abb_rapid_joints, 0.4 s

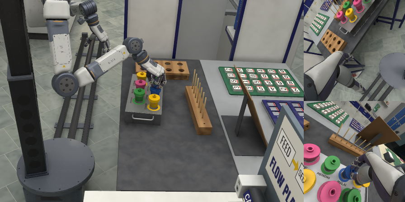R joints -4 25 -3 121 2 -82 38, 468 -321 135, 3 -1 -100, 91 -42 3, 7, tips 16 37 123, 24 59 125, 6 59 124, -10 43 56, -22 42 51. L joints 14 36 -61 139 18 -94 37, 267 82 129, -23 18 -96, -78 55 29, 96, tips 15 12 123, 21 -106 124, 4 -106 125, -13 -107 122, -28 -104 102. Torso joints 848. Base. Camera 1 -1544 953, 29 77 -57, 95 -30 7
T_ROB_R: MoveAbsJ [-4.1,24.6,-3.2,121.3,2.1,-82.4,38.0], vmax, fine, tool0;
T_ROB_R: g_MoveTo 6.8;
T_ROB_R: Set_thumb [15.5,37.0,122.8];
T_ROB_R: Set_index [23.8,59.1,124.8];
T_ROB_R: Set_middle [5.7,58.5,124.1];
T_ROB_R: Set_ring [-9.9,43.3,55.5];
T_ROB_R: Set_little [-21.6,41.6,50.6];
T_ROB_L: MoveAbsJ [14.1,36.1,-61.0,138.8,18.2,-94.5,36.9], vmax, fine, tool0;
T_ROB_L: g_MoveTo 96.0;
T_ROB_L: Set_thumb [15.1,12.0,123.1];
T_ROB_L: Set_index [21.1,-105.7,124.2];
T_ROB_L: Set_middle [4.0,-106.2,125.3];
T_ROB_L: Set_ring [-12.6,-106.9,121.5];
T_ROB_L: Set_little [-28.2,-104.4,102.2];
Set_torso [848.4];
Set_base [0.0,0.0,0.0];

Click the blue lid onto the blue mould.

T_ROB_R: MoveAbsJ [-3.6,24.8,-3.1,121.9,2.2,-83.4,37.8], vmax, fine, tool0;
T_ROB_R: g_MoveTo 0.0;
T_ROB_R: Set_thumb [16.3,47.7,119.2];
T_ROB_R: Set_index [22.6,53.3,123.0];
T_ROB_R: Set_middle [5.6,53.2,121.7];
T_ROB_R: Set_ring [-10.0,43.5,55.3];
T_ROB_R: Set_little [-21.0,40.8,51.3];
T_ROB_L: MoveAbsJ [14.1,36.0,-61.0,138.6,18.2,-94.4,36.9], vmax, fine, tool0;
Set_torso [849.2];
Set_base [0.0,-0.1,0.0];
